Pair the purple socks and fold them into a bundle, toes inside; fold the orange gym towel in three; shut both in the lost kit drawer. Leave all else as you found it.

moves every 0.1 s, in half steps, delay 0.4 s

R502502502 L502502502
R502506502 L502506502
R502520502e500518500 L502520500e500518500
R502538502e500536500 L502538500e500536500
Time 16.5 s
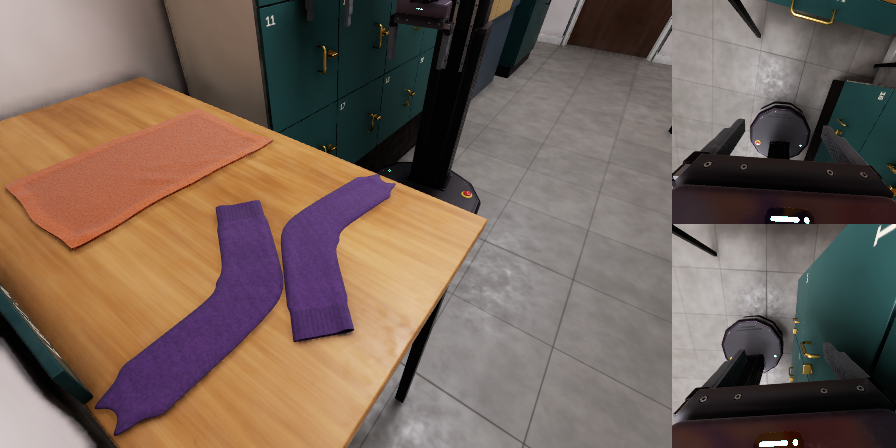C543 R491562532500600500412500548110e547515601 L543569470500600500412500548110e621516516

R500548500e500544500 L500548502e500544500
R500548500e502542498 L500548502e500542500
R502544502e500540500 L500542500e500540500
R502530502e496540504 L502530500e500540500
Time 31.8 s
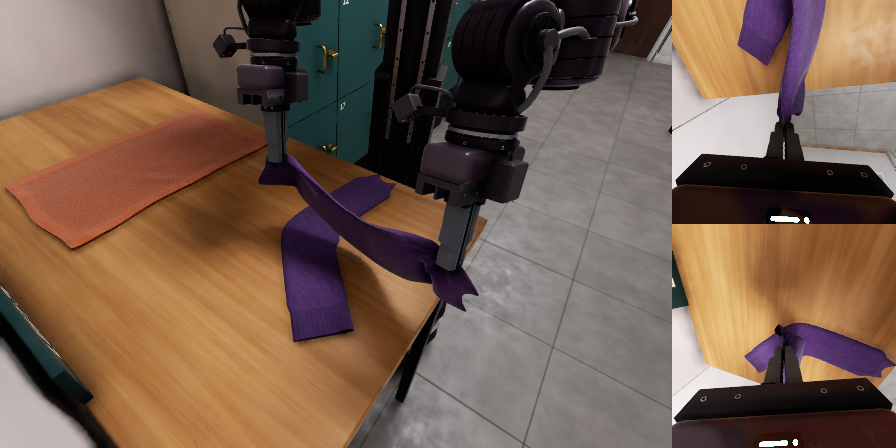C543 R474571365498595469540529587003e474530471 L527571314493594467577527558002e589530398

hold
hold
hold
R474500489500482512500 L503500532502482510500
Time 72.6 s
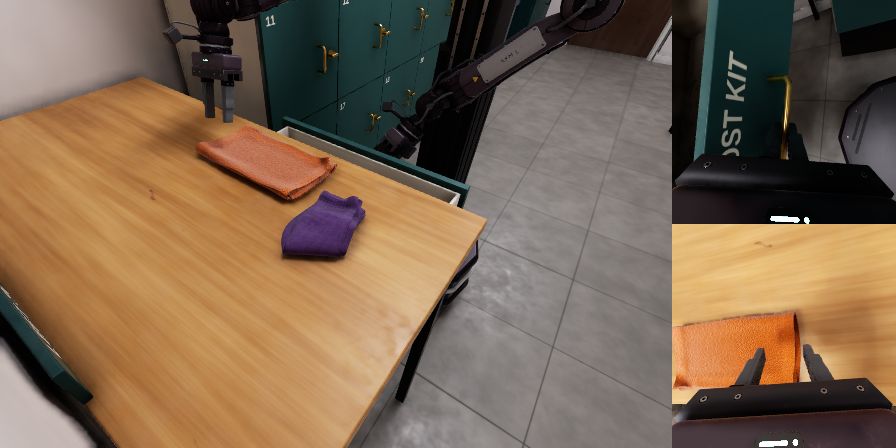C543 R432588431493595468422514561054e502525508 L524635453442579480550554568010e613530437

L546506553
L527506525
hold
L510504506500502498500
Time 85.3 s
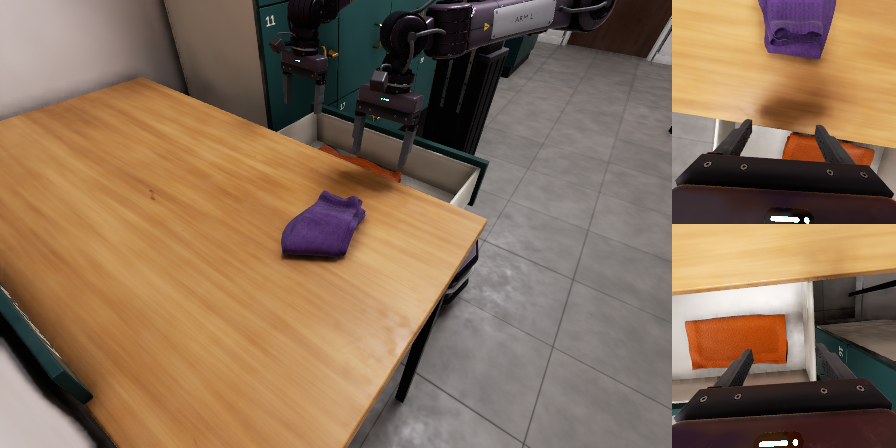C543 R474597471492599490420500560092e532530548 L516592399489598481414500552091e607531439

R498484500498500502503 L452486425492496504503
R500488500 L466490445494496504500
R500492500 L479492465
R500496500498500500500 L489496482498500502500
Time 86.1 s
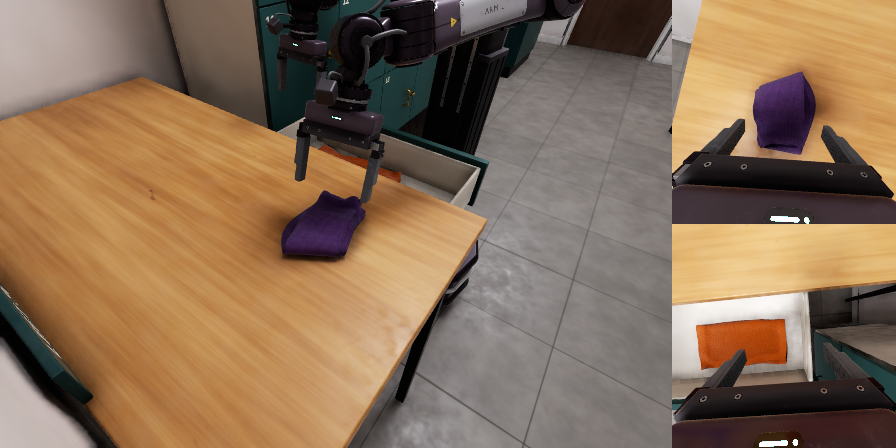C543 R473589469490599487420500560110e534530548 L494585366485594471411500546110e583523421

hold
L500542502500494500500
L498580502500490500500
L498588502
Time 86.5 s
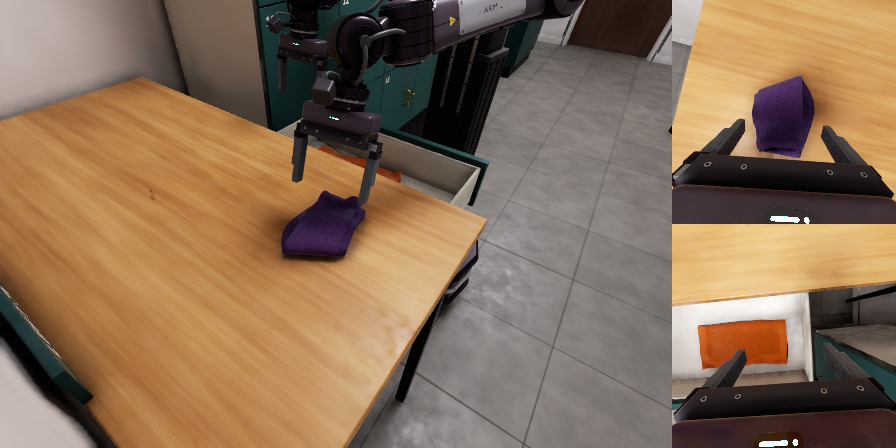C543 R473589469490598486420500560110e534530548 L493585365484594470411500546110e582522421

L500572500498498500473
L502544500
L500514498500500500460
L504508496500500500490
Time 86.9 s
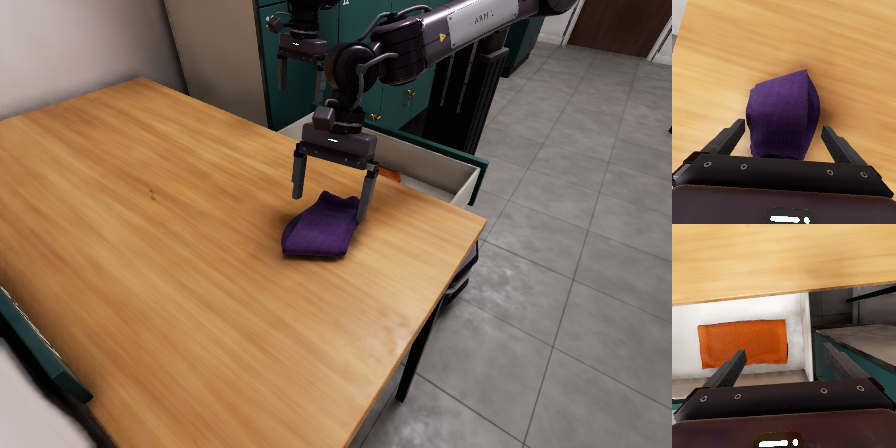C543 R473589469490598486420500560110e534530548 L493596365486594470409500542110e580521421

L504508494500500498490
L504508496500500496490
L504508496500500496490
L502508498500500498490
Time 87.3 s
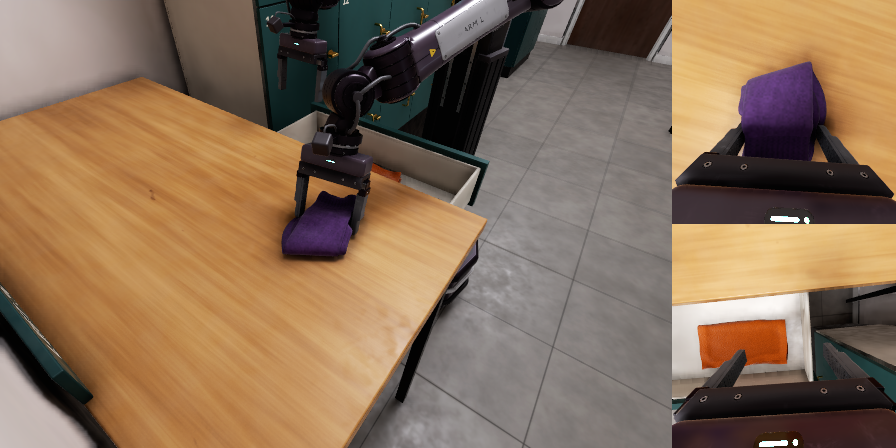C543 R473589469490598486420500560110e534530548 L492603365485594469409499542087e575519421

L504508496500498498490
L506508498500500498490
L506508500500500498490
L506508500500500496490
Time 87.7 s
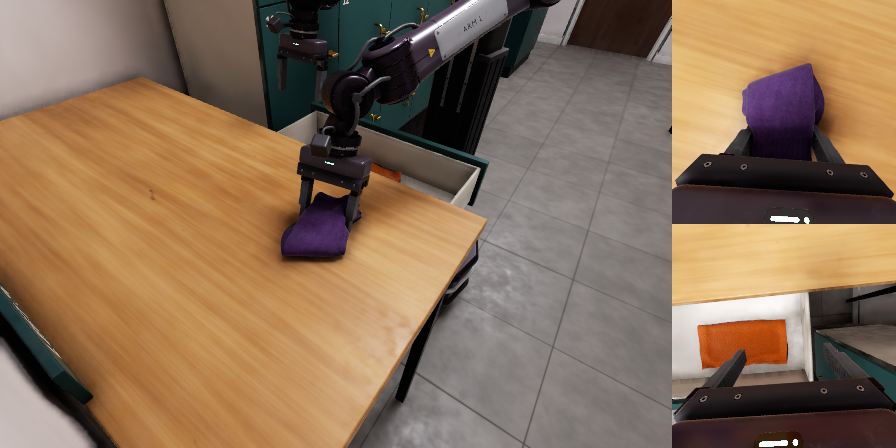C543 R473589469490598486420500560110e534530548 L491603364485594469409499542064e574519420

L506508500500500496490
L506508500498500498490
L508508502500498498490
L508508502500498498490
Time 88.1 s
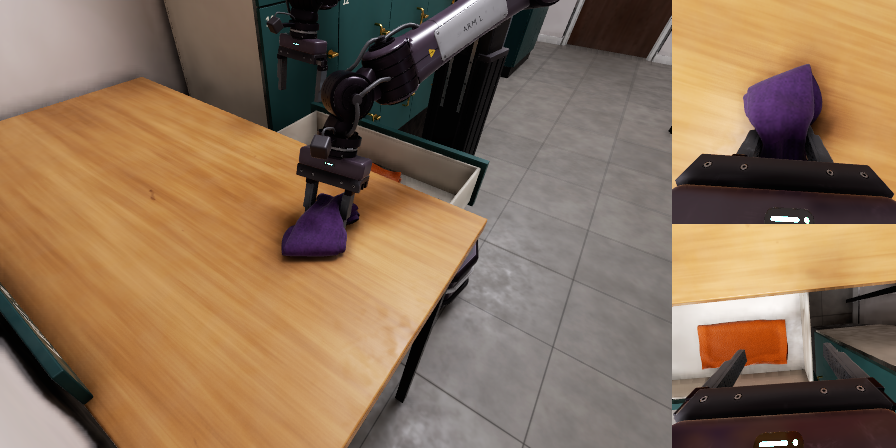C543 R473589469490598486420500560110e534530548 L491603363484594469409498542051e574518420

L506508502500500498490
L506508502500500498490
L508508500500500498490
L510498504500500498490
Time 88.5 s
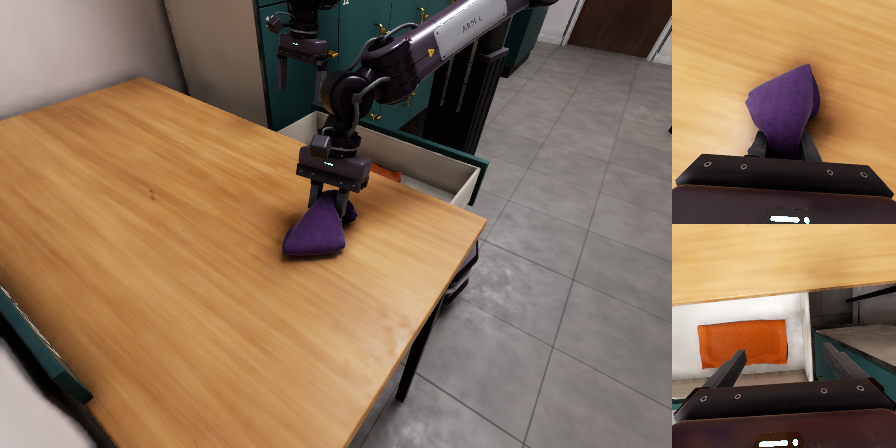C543 R473589469490598486420500560110e534530548 L491603363485594469409499542032e574518420

L521466517500500498492
L531432531500500498492
L547424547502502498493
L562436560506504498493
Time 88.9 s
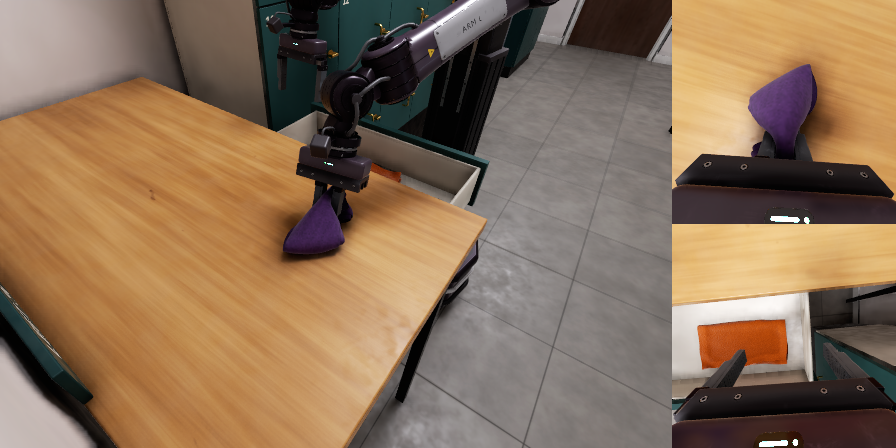C543 R473589469490598486420500560110e534530548 L491603363485594469409499542016e574518420

L570466572508504496493
L576492580510504494500
L579508584510506494500
L581512584510506494500
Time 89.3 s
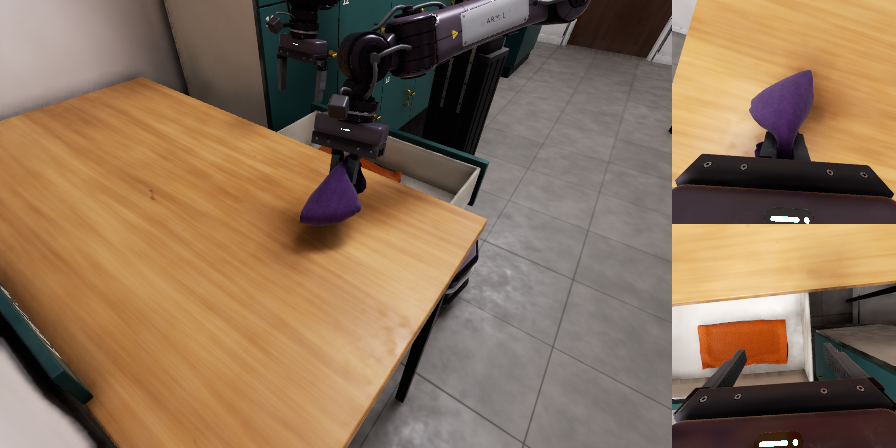C543 R473589469490598486420500560110e534530548 L499590371485594470410499543013e586525424

L581514586512506494500
L579514584512506494500
L579514584512508494500
L578514582510508494500
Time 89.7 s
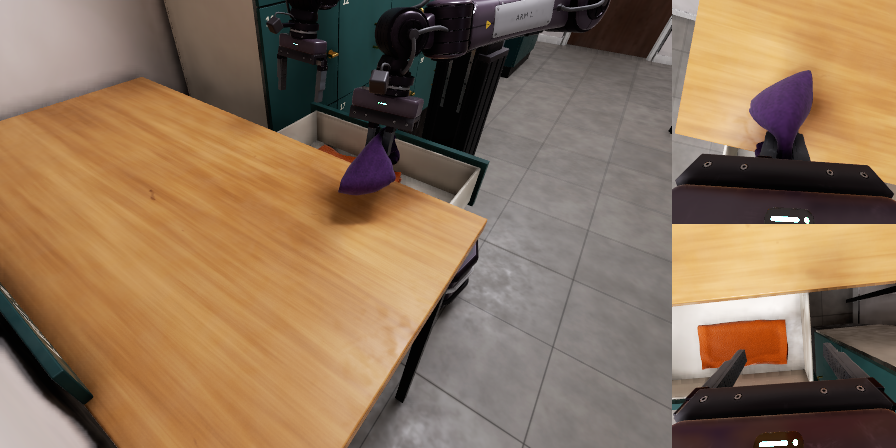C543 R473589469490598486420500560110e534530548 L516588388488597477411500546013e603530435

L570514578510506494500
L562512568510504496500
L548510551508504496500
L533508535
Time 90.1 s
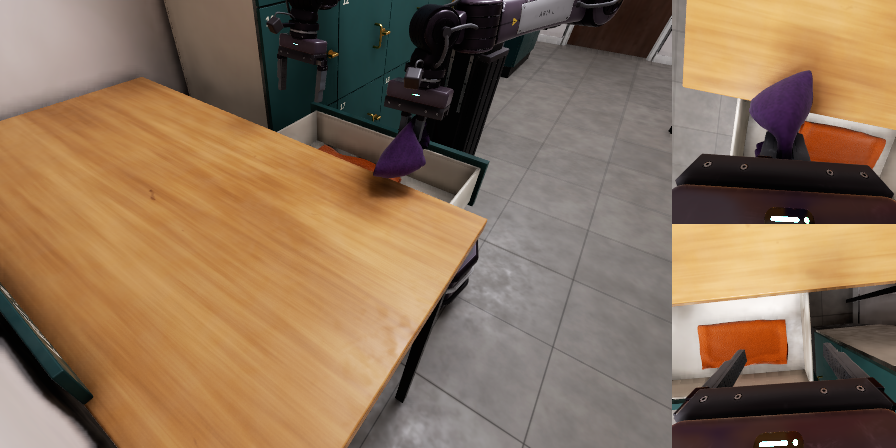C543 R473589469490598486420500560110e534530548 L533591406491599486414499550013e618530449

L517504518502502498500
hold
hold
L500502500500502500500
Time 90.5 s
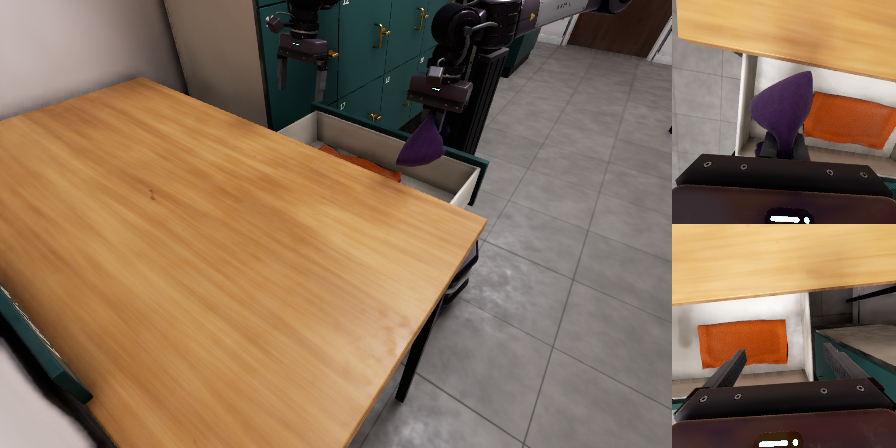C543 R473589469490598486420500560110e534530548 L545593419494600492415499553013e629527459

hold
hold
hold
hold
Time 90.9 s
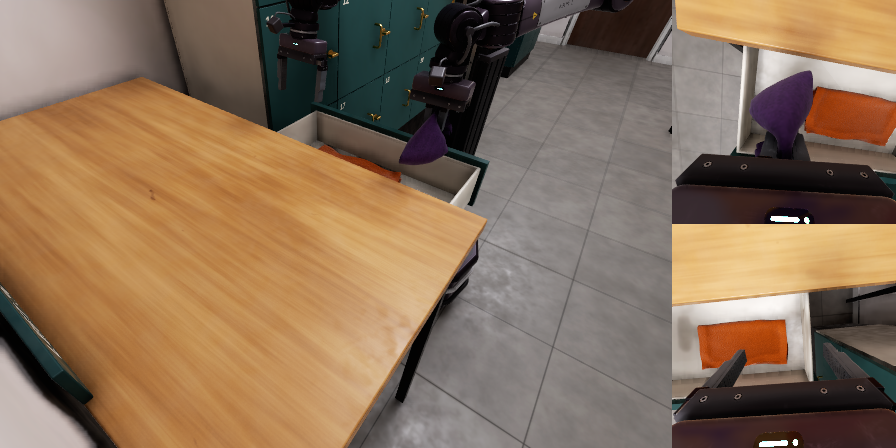C543 R473589469490598486420500560110e534530548 L547593421495600493415499553013e631526460

hold
L500526502e501500482
L500556502e501502470
L502582500e497504466
L502598502502500500500e487506466
L502606502
L502608502
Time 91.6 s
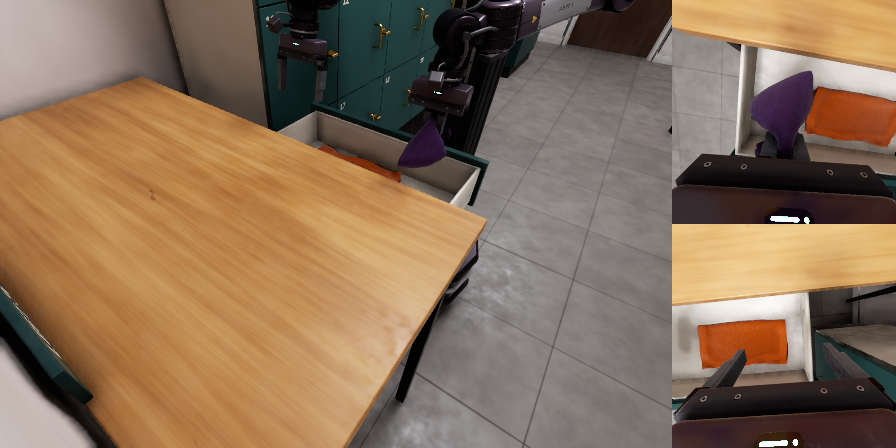C543 R473589469490598486420500560110e534530548 L547597421495600493415500553013e631526458

L506606508502500500500
L508600514504500498540
L508574514502502498540
L506542508500502500540
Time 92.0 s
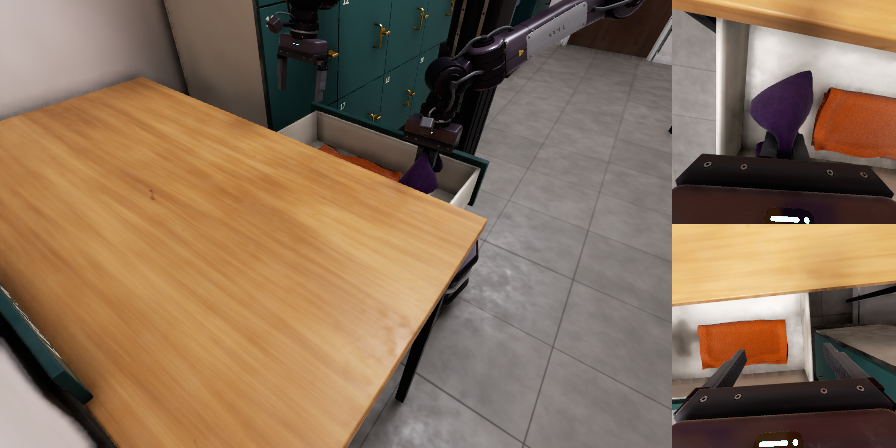C543 R473589469490598486420500560110e534530548 L547618421496600494415500553013e628527450

L504518504500500500540
L504506502500500500540
L502502502500500500540
L502502502500500500540
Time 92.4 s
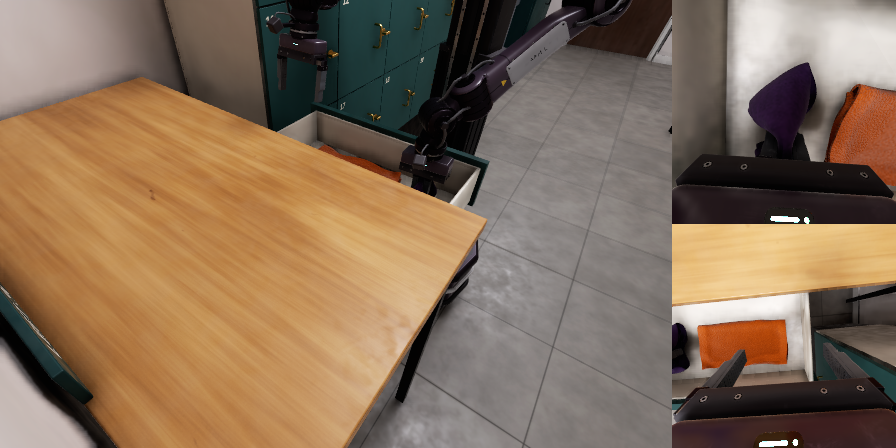C543 R473589469490598486420500560110e534530548 L548637423497600496415500553015e620530447

L500502500500500500535
hold
hold
hold
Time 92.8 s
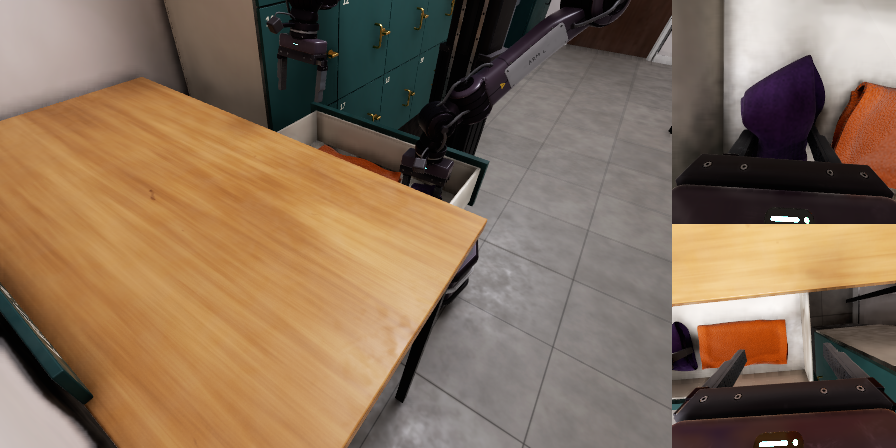C543 R473589469490598486420500560110e534530548 L549638423497600496415500553072e619530447

L500460502
L502420502
L506400506498502502500
L508396510
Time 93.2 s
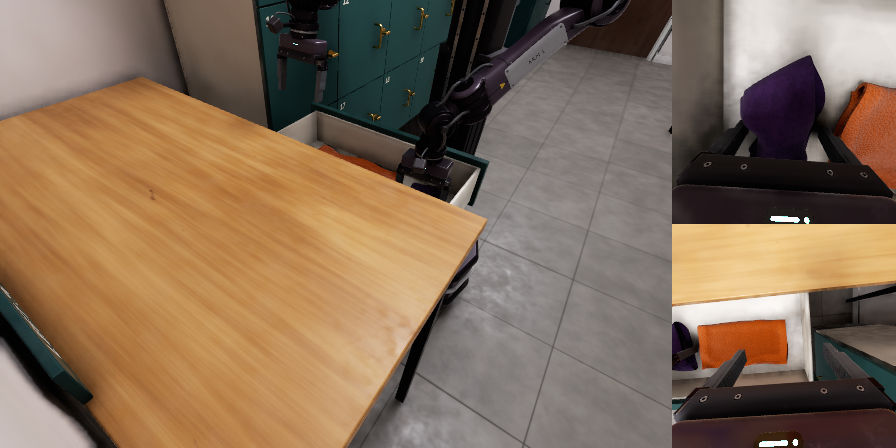C543 R473589469490598486420500560110e534530548 L548638423497600496415500553100e619530447

L515404518496502502500
L517418524494504502500
L517440524496504502500
L513460518498504502500
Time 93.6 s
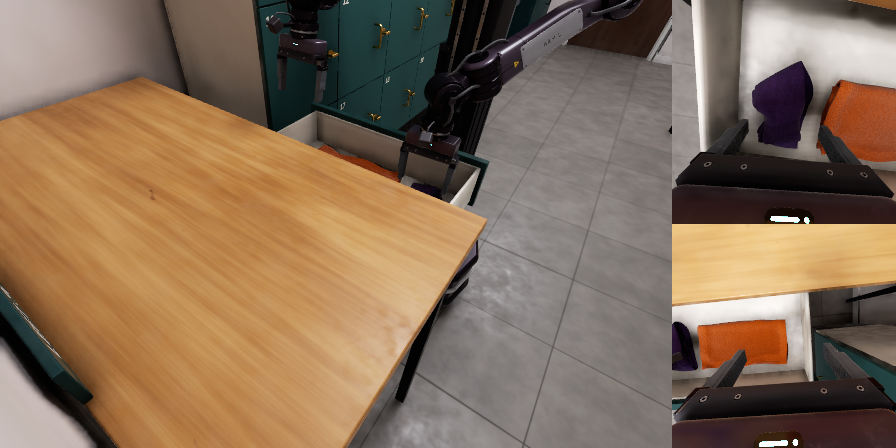C543 R473589469490598486420500560110e534530548 L549621424496600495416499554100e627528450

L506482510
hold
hold
L521504533494502502500
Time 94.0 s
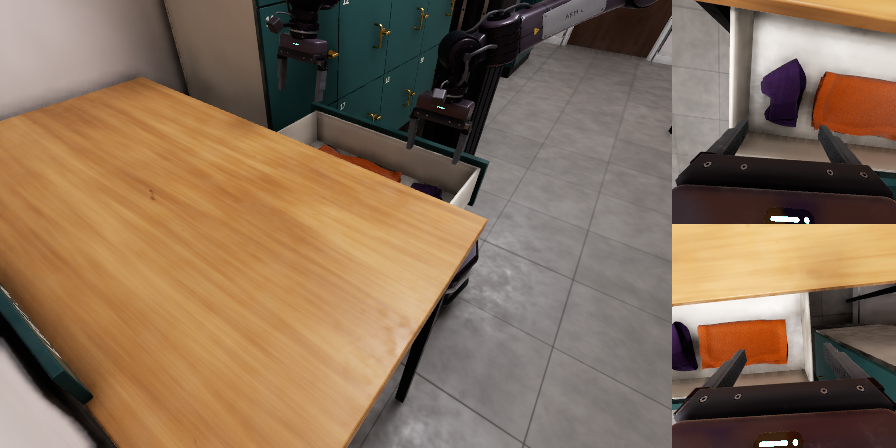C543 R473589469490598486420500560110e534530548 L552604428494600492417499556100e638523453

L542504569490502506500
L555506584490504508500
L555508584490504508500e522466419
L554516582488504506500e498488448
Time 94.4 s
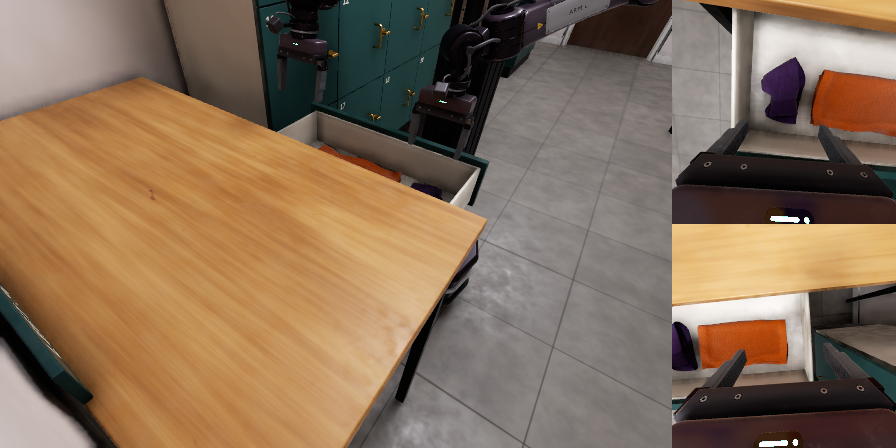C543 R473589469490598486420500560110e534530548 L553603429493599491417499556100e640522453

L552530582490504506500
L538560559492502504500
L513588530
L482584489494500504500
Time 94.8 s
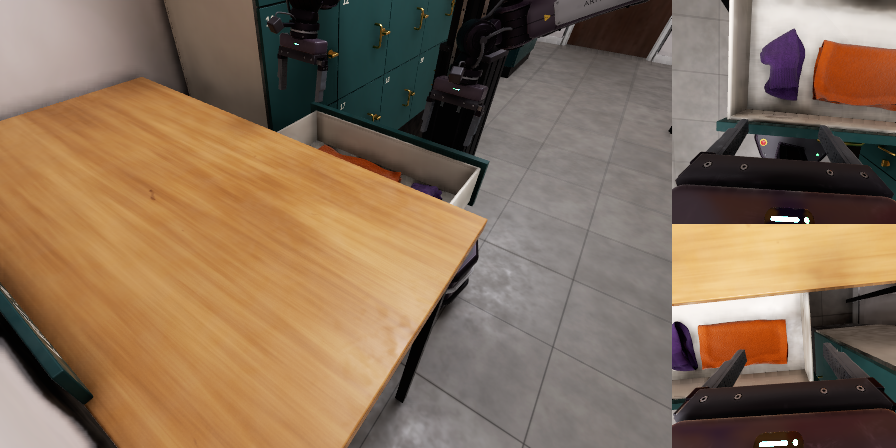C543 R474589469489598486420500560110e534530548 L564604447487598484419499559100e649514435

L457558451488500510500e462524503
L440530426482500513500e462520487
L429510410480500515500e463518483
L421504400480502517500e463516481
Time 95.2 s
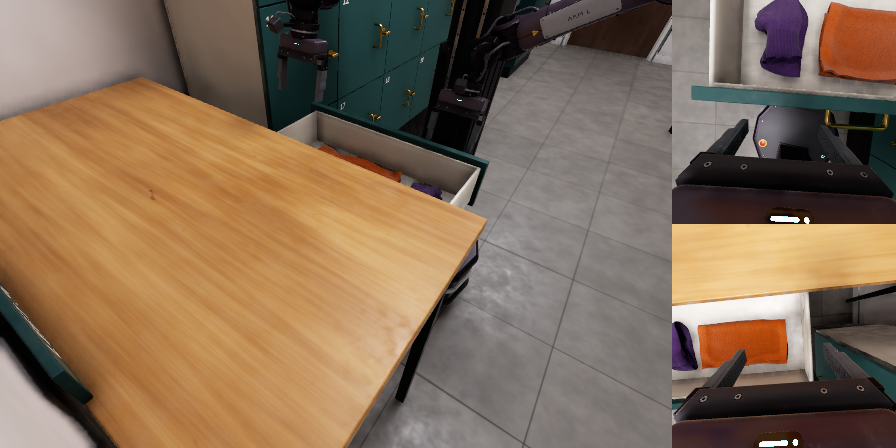C543 R474589469489598486420500560110e534530548 L570618457484596479420500560100e645517437

L421502400478502517500e461514481
L423500402478502517500e457514483
L423498404478502517500e455514483
L421496402479502519500e452514485
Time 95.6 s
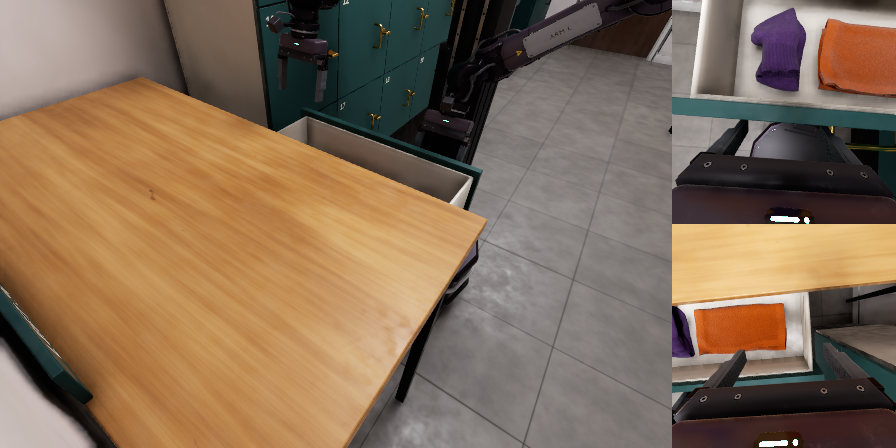C543 R474589469489598486420500560110e534530548 L557624441476591467420500560101e637522436

L421494404478502517500e448512488
L436496422486500510500e456508487
L454496443494500506500e470504485
L469498463498502502500
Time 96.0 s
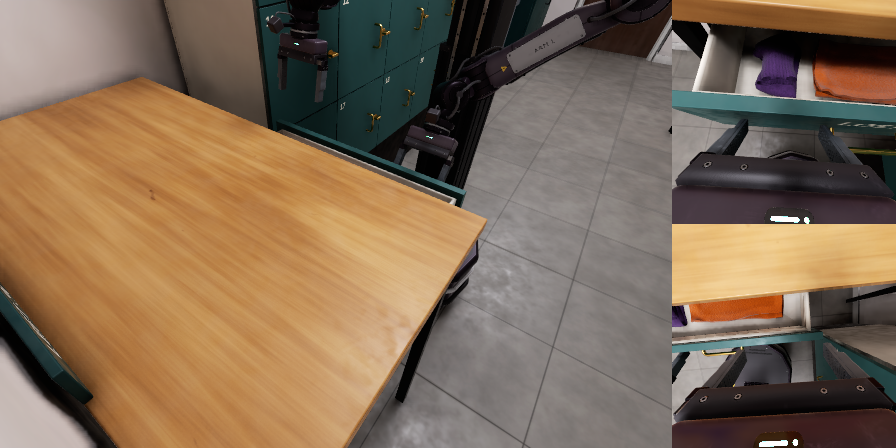C543 R474589469489598486420500560110e534530548 L541625421465581453420500560101e628525433

L477498473
L481498477
L483498480
L490500488
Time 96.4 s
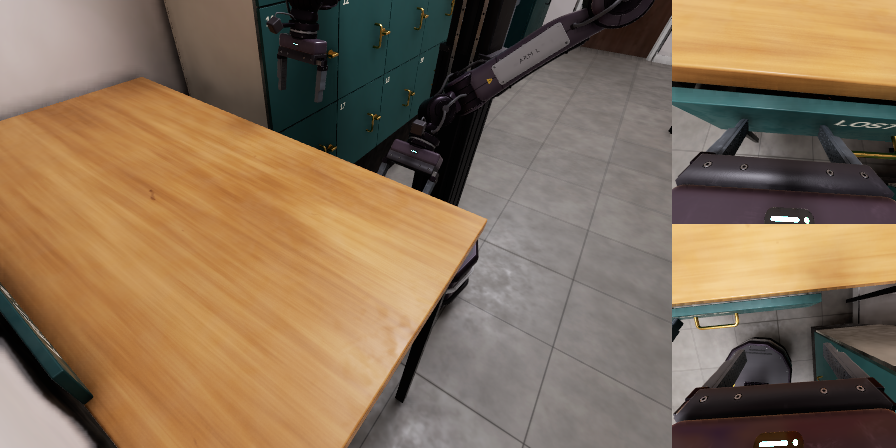C543 R473589469490598486420500560110e534530548 L529624406460575447420500560100e619527431

hold
hold
hold
hold
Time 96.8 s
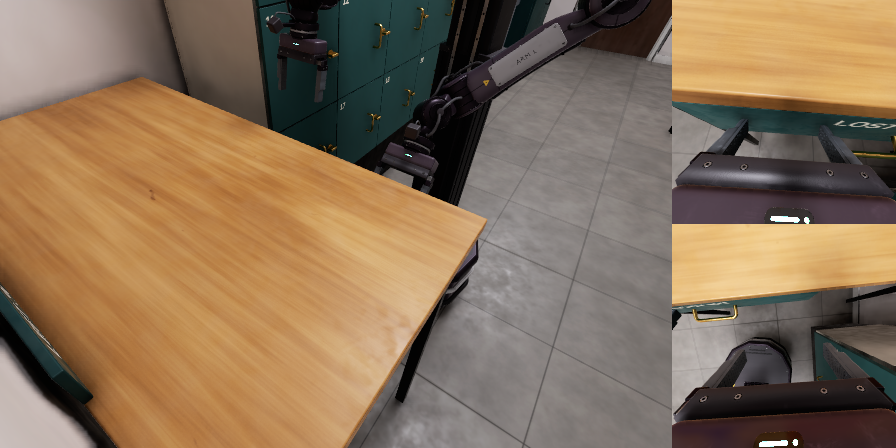C543 R473589469490598486420500560110e534530548 L527624402461575447420500559100e616527429

L508488504504502498500
L525476519510502494505
L549466545516504488500
L562458558520502485508
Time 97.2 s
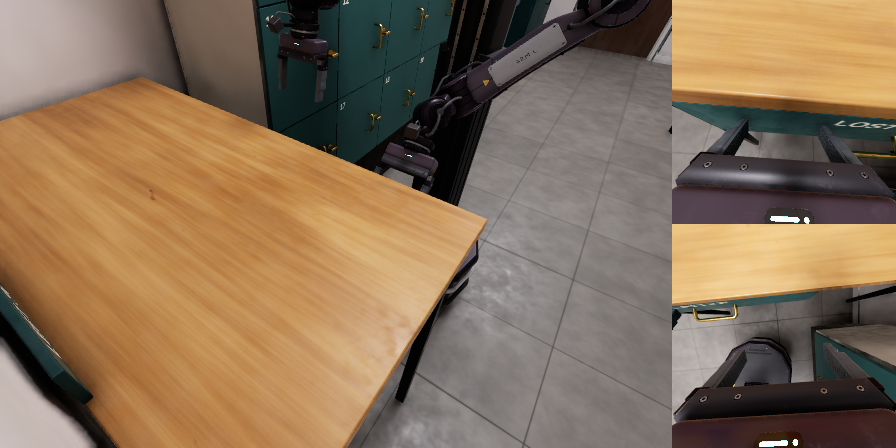C543 R474589469489598486420500560110e534530548 L527624402461575447420500559100e616527430

L562456556522500485500e566468486
L556462550520500485510
L541472537514500490500
L527482527510500492500
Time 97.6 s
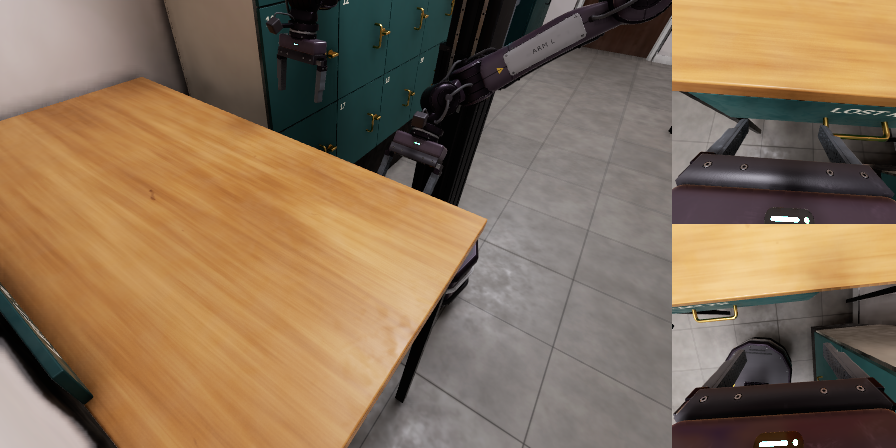C543 R473589469490598486420500560110e534530548 L533618408465582454420500560100e624525428

L514492514
hold
hold
hold
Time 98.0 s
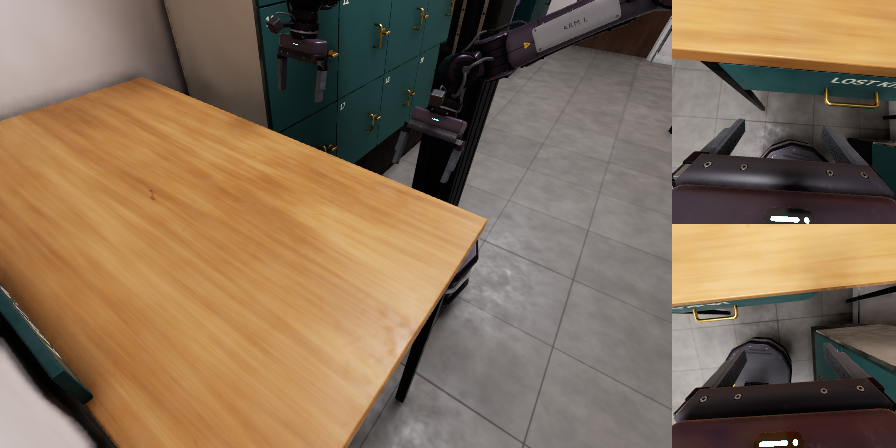C543 R473589469490598486420500560110e534530548 L544610417473590465420500560110e636519426

hold
hold
hold
hold
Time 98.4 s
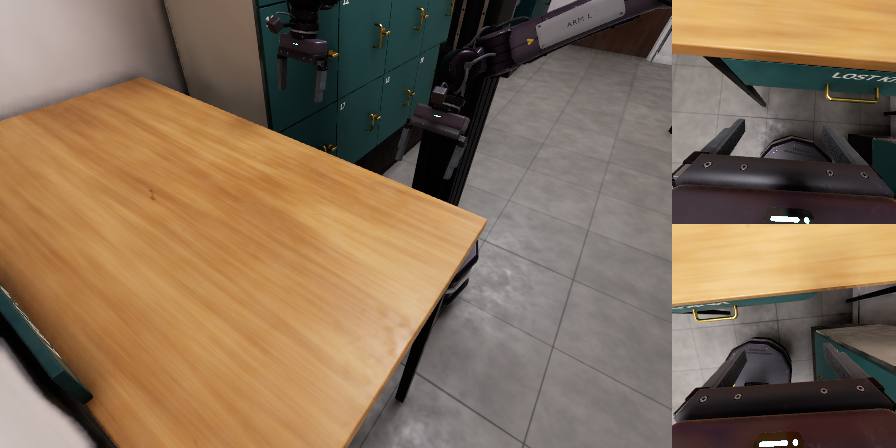C543 R473589469490598486420500560110e534530548 L545609418475591466420500560110e637518426

hold
hold
hold
hold
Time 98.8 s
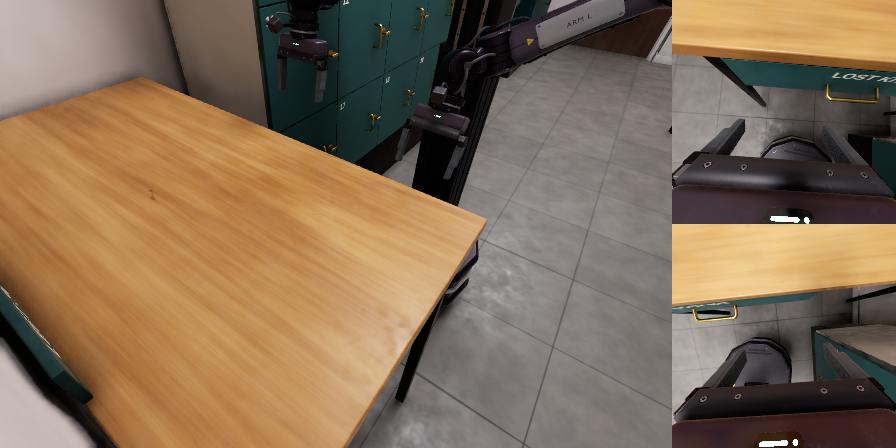C543 R473589469490598486420500560110e534530548 L545609418475591466420500560110e637518426

hold
hold
hold
hold
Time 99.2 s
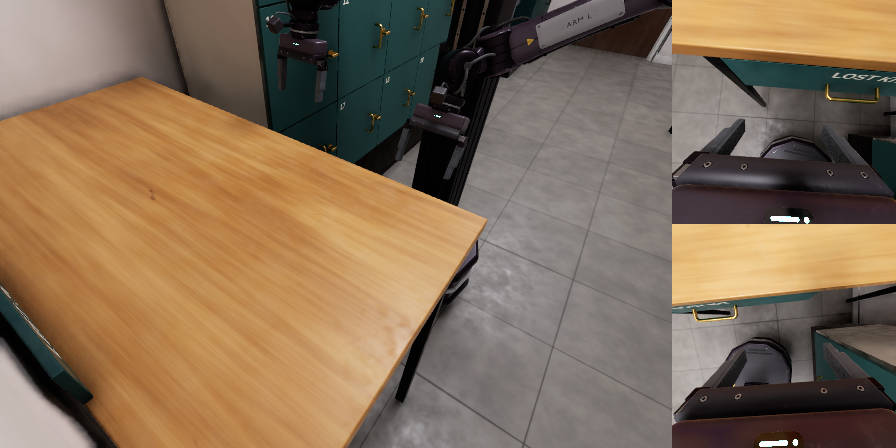C543 R473589469490598486420500560110e534530548 L545609418475591466420500560110e637518426

done
